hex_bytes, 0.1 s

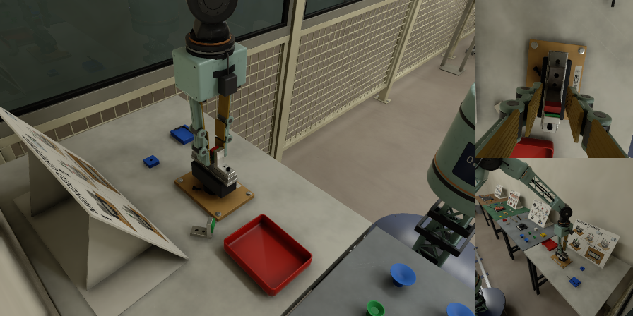R -40 504 626, 0 100 0, 74 0 67, 38. Camera 635, 2 64 76, 100 -3 0

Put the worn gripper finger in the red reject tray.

8087F980481580E801F33
